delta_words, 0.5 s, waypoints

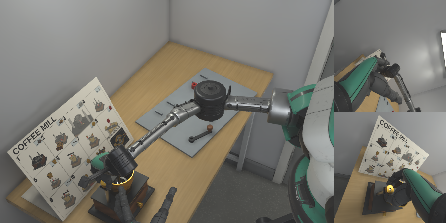R -186 906 652, -1 100 0, -61 0 79, 24, tips 14 27 124, 24 66 125, 6 67 125, -10 43 56, -22 42 51. L -45 700 478, 6 -17 98, 99 -12 -8, 96, tips 15 12 123, 21 -106 124, 4 -106 125, -13 -107 122, -28 -104 102. Base. Camera 1096, 0 69 73, 100 0 0

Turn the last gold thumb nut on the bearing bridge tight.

R right 1 up 1 away 1 ccw 64 open 2t500499500i499501500m500500500r500499502l500499501 L right 0 B500500500
